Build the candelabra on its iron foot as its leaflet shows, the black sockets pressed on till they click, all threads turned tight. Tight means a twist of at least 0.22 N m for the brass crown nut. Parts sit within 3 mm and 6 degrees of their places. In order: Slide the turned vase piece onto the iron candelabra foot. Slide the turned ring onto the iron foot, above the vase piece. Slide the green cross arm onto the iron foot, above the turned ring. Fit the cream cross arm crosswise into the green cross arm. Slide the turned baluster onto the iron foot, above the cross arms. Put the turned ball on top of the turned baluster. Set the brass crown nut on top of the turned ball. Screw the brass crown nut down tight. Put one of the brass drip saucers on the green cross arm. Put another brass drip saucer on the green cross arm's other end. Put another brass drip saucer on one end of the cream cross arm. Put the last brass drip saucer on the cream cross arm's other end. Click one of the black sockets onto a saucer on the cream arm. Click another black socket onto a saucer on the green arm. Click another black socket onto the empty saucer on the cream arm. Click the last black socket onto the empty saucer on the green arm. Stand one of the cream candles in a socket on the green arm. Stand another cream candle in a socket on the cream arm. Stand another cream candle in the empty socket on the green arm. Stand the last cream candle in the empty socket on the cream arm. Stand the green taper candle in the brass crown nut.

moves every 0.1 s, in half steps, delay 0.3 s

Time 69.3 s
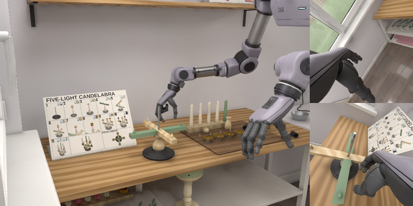C515 R525616611529594482405530502046t514516624i523577625m505577625r489540566l473538559e613545615 L573579433517597486598484511096t515512623i526395624m505394625r484394622l460398603e664548458

R590522564514566475500
R592520563517566479500
R594518565519566480500
R594516563522566484500
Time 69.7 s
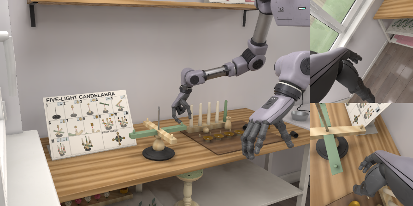C515 R545621624538588472425547548046t515516624i523577625m505577625r489540566l473538559e624542621 L573579433517597486598484511096t515512623i526395624m505394625r484394622l460398603e664548458

R596514563524566488500
R596510561527566491500
R598506562530566495500
R596502563530564497500
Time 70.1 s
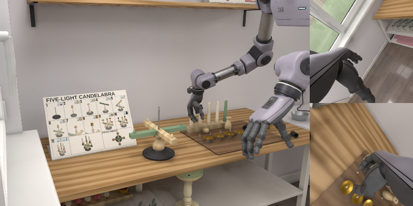C515 R565624638533589468464543583046t515516624i523577625m505577625r489540566l473538559e634537626 L573579433517597486598484511096t515512623i526395624m505394625r484394622l460398603e664548458

R596500563533564500500
R597498567537564504500
R597496567538560508500
R591496570535554512500
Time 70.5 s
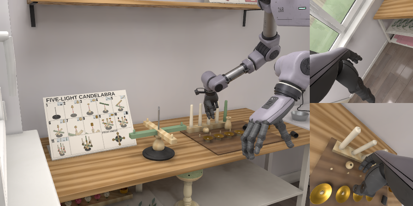C515 R585625651520595475509523597046t515516624i523577625m505577625r489540566l473538559e644531631 L573579433517597486598484511096t515512623i526395624m505394625r484394622l460398603e664548458

R585500569531550515500
R564504552523538514500
R545506537514526512500
R524504520507514507500
